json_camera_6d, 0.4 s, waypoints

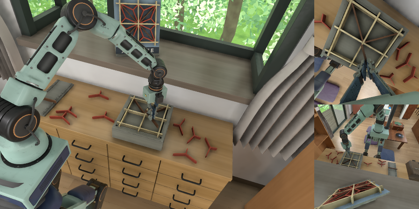R -26 56 1065, -11 73 68, 85 -28 44, 5. Base. Camera 934, 12 -71 -69
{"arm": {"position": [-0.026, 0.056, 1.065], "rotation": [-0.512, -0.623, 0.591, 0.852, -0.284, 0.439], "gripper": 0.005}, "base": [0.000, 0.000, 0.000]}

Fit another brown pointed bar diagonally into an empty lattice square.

{"arm": {"position": [-0.023, 0.070, 1.076], "rotation": [-0.510, -0.623, 0.593, 0.855, -0.289, 0.430], "gripper": 0.000}, "base": [0.000, 0.000, 0.000]}
